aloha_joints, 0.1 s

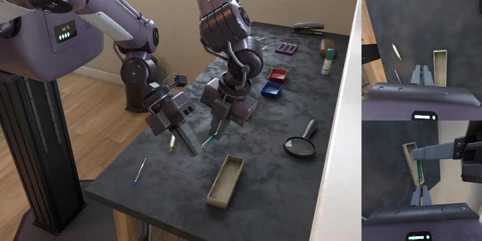R joints 114 7 -124 119 -75 -34 -59, 489 -67 103, 71 -11 -70, 69 -9 72, 5. L joints 113 -4 -131 70 -64 48 62, 510 16 103, -23 4 -97, 96 -14 -24, 8. Torso joints 639. Camera 711 -591 569, -36 74 -56, 90 44 1
[1.977, -0.068, -2.293, 1.214, -1.122, 0.839, 1.086, 0.07, 1.983, 0.122, -2.165, 2.079, -1.310, -0.595, -1.027, 0.05, 0.639]

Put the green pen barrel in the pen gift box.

[1.977, -0.067, -2.291, 1.215, -1.120, 0.839, 1.086, 0.05, 1.983, 0.123, -2.165, 2.080, -1.308, -0.597, -1.028, 0.21, 0.639]
